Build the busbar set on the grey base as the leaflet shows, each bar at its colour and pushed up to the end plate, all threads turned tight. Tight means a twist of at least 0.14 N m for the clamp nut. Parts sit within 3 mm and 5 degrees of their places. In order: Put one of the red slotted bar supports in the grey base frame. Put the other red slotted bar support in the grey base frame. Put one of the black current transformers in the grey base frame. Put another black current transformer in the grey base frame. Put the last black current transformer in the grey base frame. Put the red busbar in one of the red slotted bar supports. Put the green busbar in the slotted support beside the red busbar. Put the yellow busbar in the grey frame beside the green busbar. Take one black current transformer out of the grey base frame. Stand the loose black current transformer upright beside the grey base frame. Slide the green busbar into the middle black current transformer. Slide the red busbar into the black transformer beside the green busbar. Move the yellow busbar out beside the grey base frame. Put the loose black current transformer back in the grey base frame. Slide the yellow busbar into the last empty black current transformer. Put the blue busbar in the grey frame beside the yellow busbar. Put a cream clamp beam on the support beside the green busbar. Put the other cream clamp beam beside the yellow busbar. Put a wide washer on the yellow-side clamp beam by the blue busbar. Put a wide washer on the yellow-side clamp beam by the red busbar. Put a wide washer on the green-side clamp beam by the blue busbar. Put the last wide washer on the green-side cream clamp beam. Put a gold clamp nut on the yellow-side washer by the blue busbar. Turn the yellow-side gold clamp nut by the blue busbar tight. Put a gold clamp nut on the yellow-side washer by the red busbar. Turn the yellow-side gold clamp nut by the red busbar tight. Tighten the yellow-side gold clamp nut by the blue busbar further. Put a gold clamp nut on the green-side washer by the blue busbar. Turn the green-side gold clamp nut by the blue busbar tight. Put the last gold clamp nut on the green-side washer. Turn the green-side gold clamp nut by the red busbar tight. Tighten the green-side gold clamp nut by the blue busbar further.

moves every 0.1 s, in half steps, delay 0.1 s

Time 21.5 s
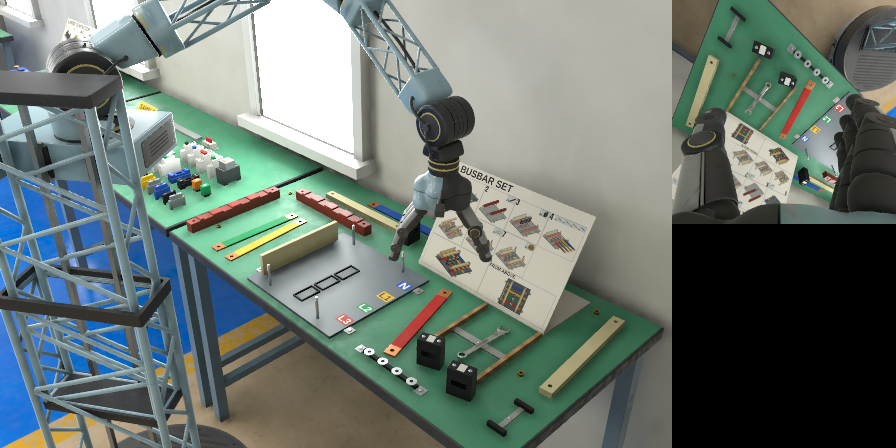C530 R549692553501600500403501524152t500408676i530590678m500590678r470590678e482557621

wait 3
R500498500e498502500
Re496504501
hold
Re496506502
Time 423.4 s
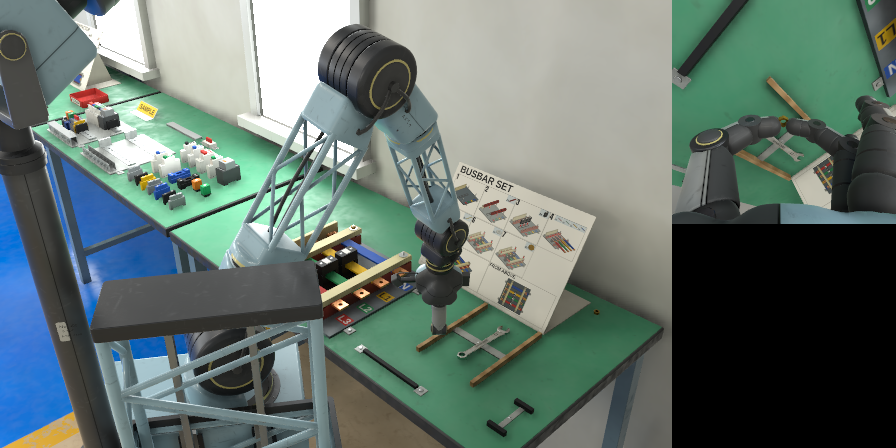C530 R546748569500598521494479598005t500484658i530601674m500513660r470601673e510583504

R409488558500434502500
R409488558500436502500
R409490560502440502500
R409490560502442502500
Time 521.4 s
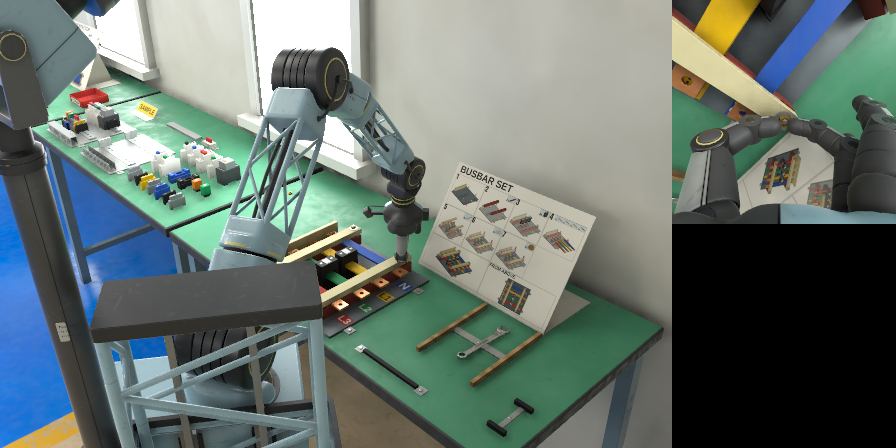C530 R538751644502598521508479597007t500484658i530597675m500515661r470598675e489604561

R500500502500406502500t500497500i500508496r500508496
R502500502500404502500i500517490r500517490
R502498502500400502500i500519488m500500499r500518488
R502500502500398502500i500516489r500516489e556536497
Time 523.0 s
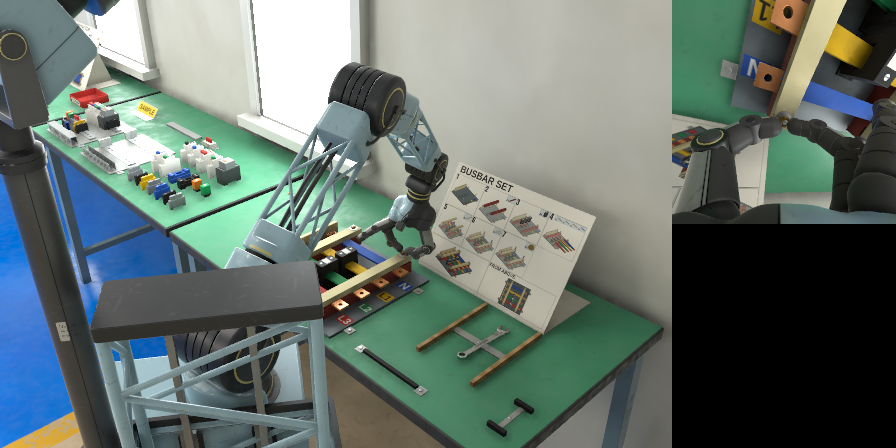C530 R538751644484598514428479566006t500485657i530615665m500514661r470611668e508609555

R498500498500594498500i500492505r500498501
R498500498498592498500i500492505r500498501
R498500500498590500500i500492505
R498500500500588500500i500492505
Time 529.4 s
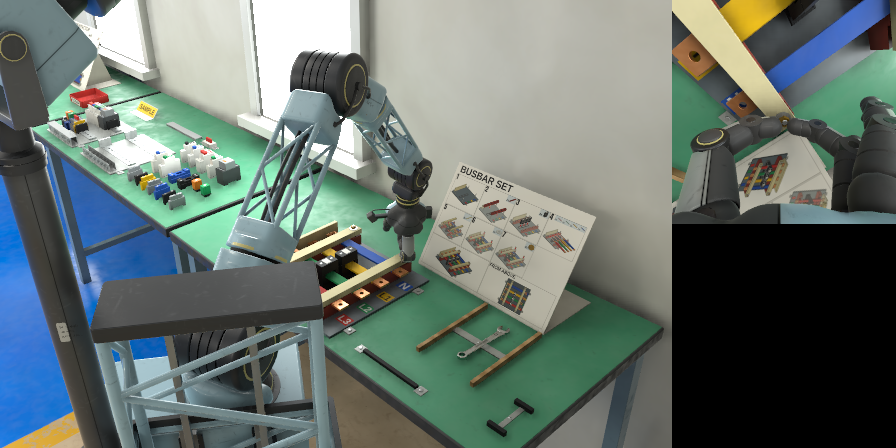C530 R538751644501598521508479597006t500485658i530603672m500514661r470603673e488604561

R500500502498540500500t500501500i500504498m500499500r500504498
R500500502498498500500t500499500m500501500r500506497
R502500500500454498500i500504498e537500487
R504502499500424500500t500499500m500502500
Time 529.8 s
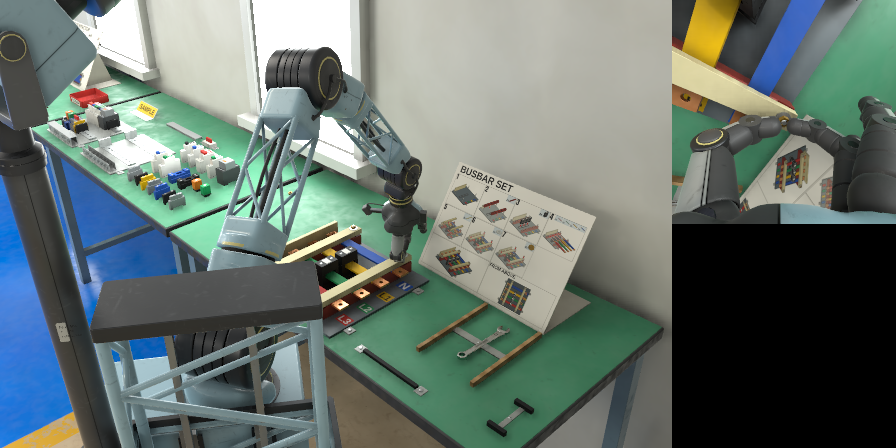C530 R538751644506598520530479593006t500484658i530604672m500514661r470605672e484604563

R502502500500412500500t500498500m500502500
R502500500500408502500t500497500i500502499m500503500r500503498
R500498502500404502500
R502498502500402502500i500506496r500506495
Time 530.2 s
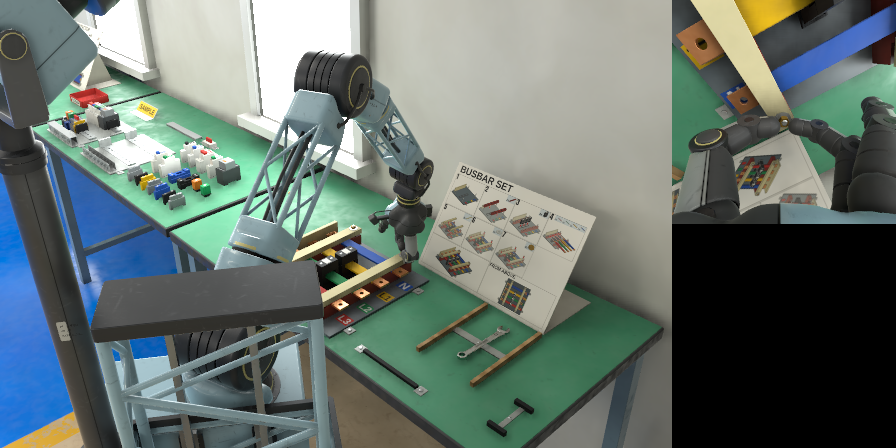C530 R538751644492598519463480591011t500482658i530607670m500517661r470607670e503607556

R502500502500400502500i500511492r500511492
R502500502500396502500i500512491r500512491e556540497
R502500502500394502500t500503500i500512490m500497499r500512490
R500500502500396502500t500505500m500494499
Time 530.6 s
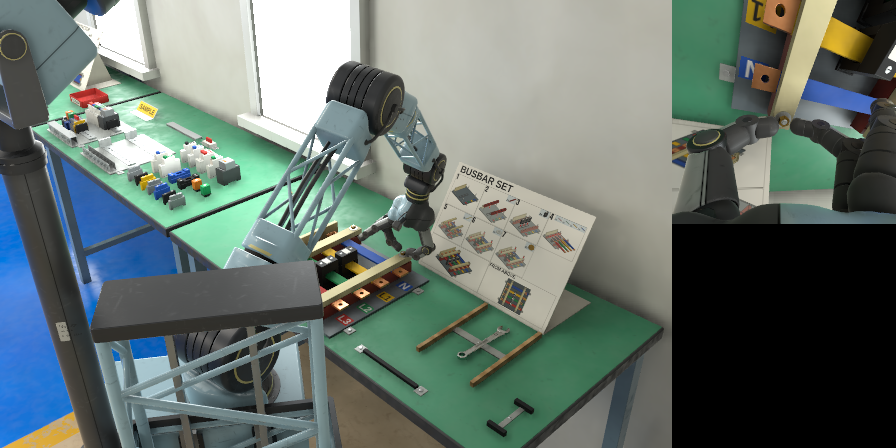C530 R538751644482598510415480548013t500481658i530617664m500518661r470617663e512613555

R500500502500402502500
R500500502500434500500t500504500m500499500
R500502500500476500500t500499500m500499499r500501500
R500500498500534500500t500500499i500498502m500495497r500500501
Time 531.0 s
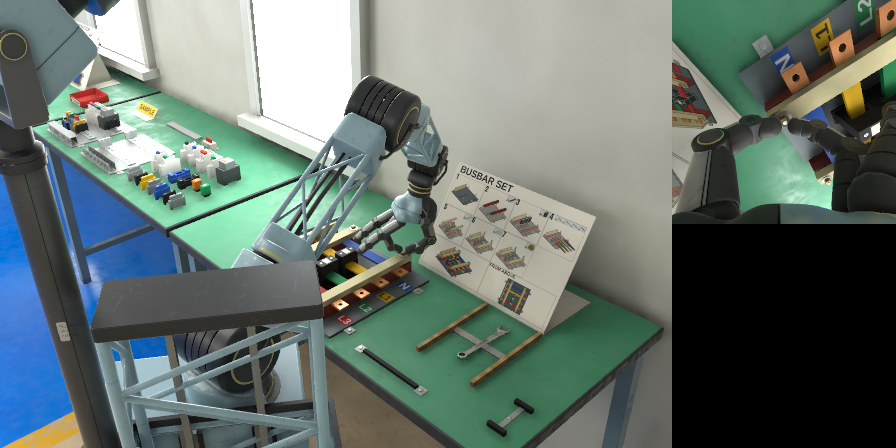C530 R538751644479598496403479484006t500485658i530624657m500515661r470624657e519620556

R500500498500582500500t500503497i500494505m500492495r500494505
R500498498500604500500t500504497i500493506m500489495r500493506
R500498498500608500500i500492506m500490495r500493506
R500500498500606500500t500505498i500492506m500490495r500492506e446458501
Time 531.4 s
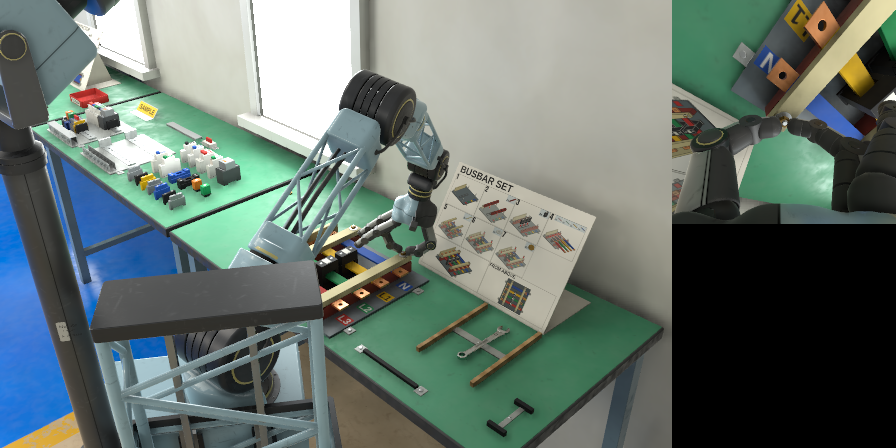C530 R538751644480598506407479529006t500485657i530620661m500514660r470620661e516615555

R498500498500602500500i500492506r500492506
R498500498500598498500i500492505m500490495r500492506
R498500498500594498500i500492505r500492505
R498500500500592500500t500505497i500492505r500492505
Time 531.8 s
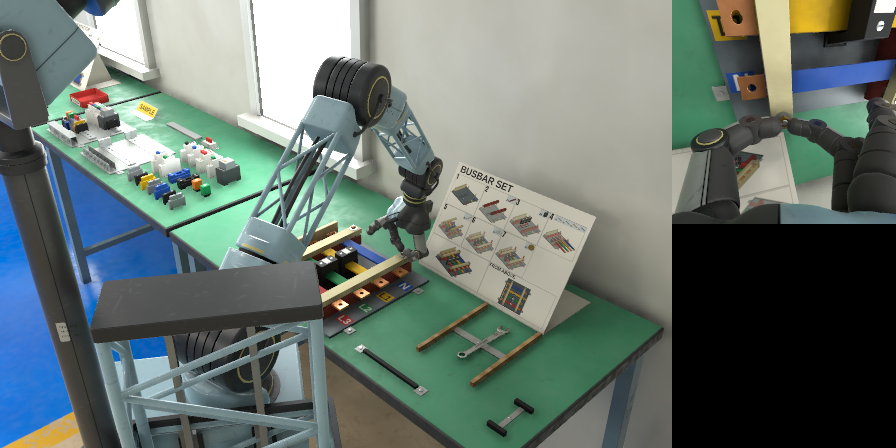C530 R538751644490598518453479586006t500485657i530610668m500514660r470612667e503607556

R498500500498588500500i500492505
R498502500498586500500i500492504m500490494r500494503
R498500500500566498500
R500500500500532498500i500495502r500495502
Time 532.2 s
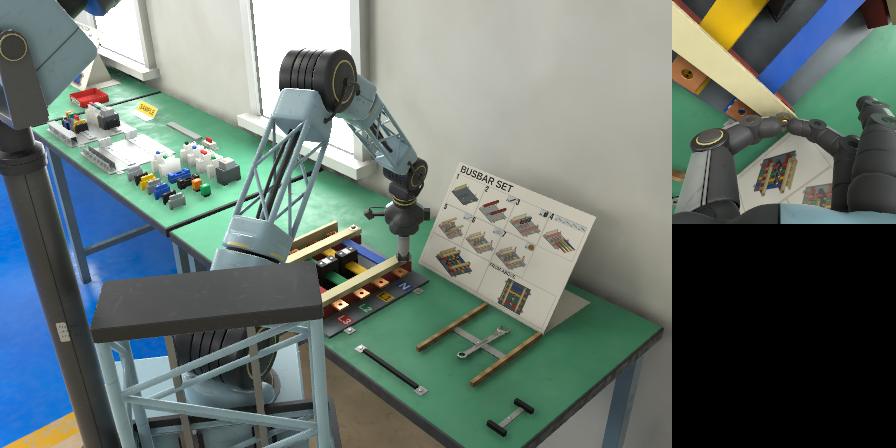C530 R538751644504598521524479595005t500485658i530599674m500514661r470602673e485604563

Ri500496502r500495502
Rr500495502
hold
R500500500500500500500t500503498i500501500m500495497r500499500
R500500500500504500500t500501500m500499500r500502499
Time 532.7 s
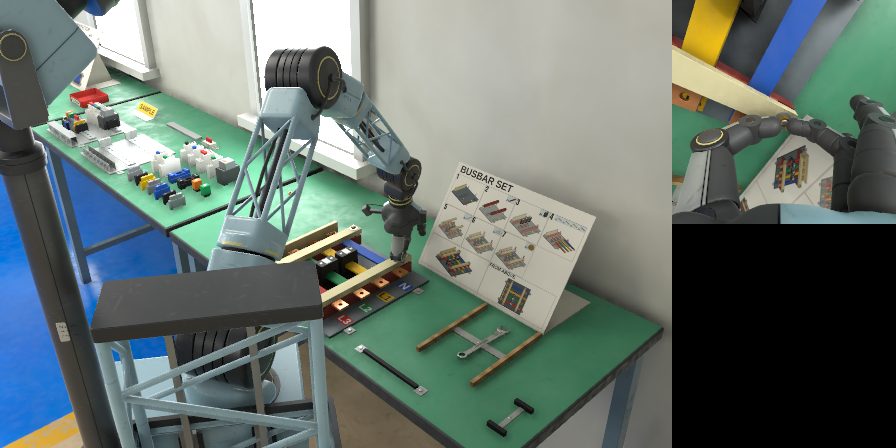C530 R538751644507598520531479593005t500485658i530594676m500514661r470596676e483604563

R500500500500486500500t500499500i500501499m500501500r500503499
R502502500500450500500
R504500499500424502500t500498500m500502500
R504500499500412502500t500498500m500502500
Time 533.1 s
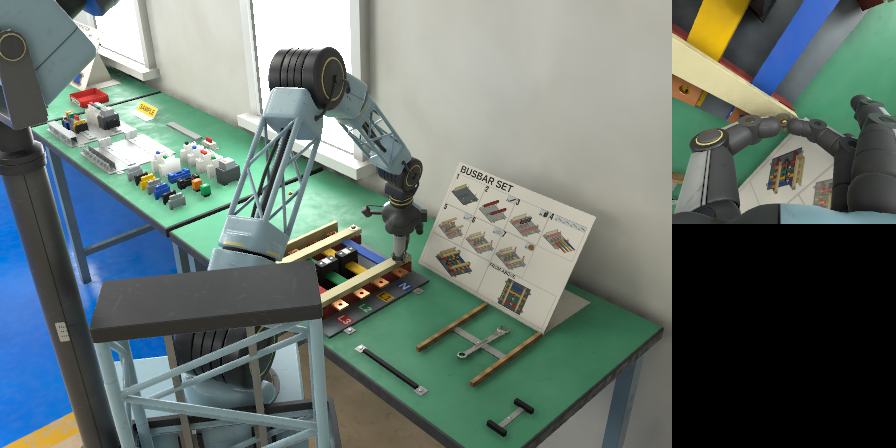C530 R538751644504598521517479596007t500484658i530595676m500514661r470598675e487604561

R500500502500408502500t500497500i500504498m500503500r500503498
R500500502500404502500t500498500i500516491r500514492e572524481
R502498502500402502500i500520488r500516490
R502500502500398502500i500519488m500500499r500516489
